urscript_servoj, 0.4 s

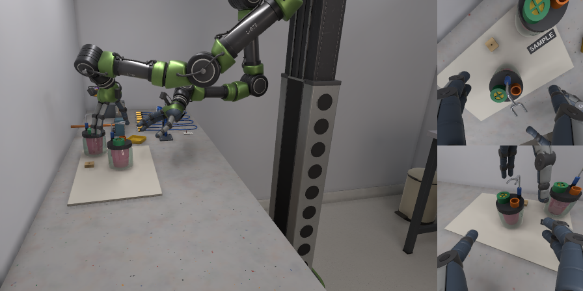R joints -12 -16 110 61 -60 39, 500 -21 972, 79 35 -50, 40 -92 0, 110, tips 0 -64 146, 12 63 147, -12 62 147. L joints -16 40 58 39 -113 76, 629 -2 999, 0 0 -100, -66 -75 0, 126, tips 0 75 145, 12 -74 146, -12 -74 146. Torso joints 726. Base. Camera 583 1108 1312, -28 -90 -33, -96 28 3
servoj([-0.2113, -0.2847, 1.9276, 1.0676, -1.0541, 0.6859]) # right
rq_move(33) # right
set_thumb([0.000, -0.064, 0.146]) # right
set_index([0.012, 0.063, 0.147]) # right
set_middle([-0.012, 0.062, 0.147]) # right
servoj([-0.2770, 0.7059, 1.0203, 0.6844, -1.9656, 1.3248]) # left
rq_move(0) # left
set_thumb([0.000, 0.075, 0.145]) # left
set_index([0.012, -0.074, 0.146]) # left
set_middle([-0.012, -0.074, 0.146]) # left
set_torso([0.726])
set_base([0.000, 0.000, 0.0000])

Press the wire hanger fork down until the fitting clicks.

servoj([-0.2123, -0.2841, 1.9268, 1.0675, -1.0535, 0.6861]) # right
rq_move(32) # right
set_index([0.012, 0.064, 0.147]) # right
set_middle([-0.012, 0.063, 0.147]) # right
servoj([-0.2782, 0.7021, 0.9398, 0.6648, -1.8990, 1.2696]) # left
set_base([0.000, 0.000, -0.0001])
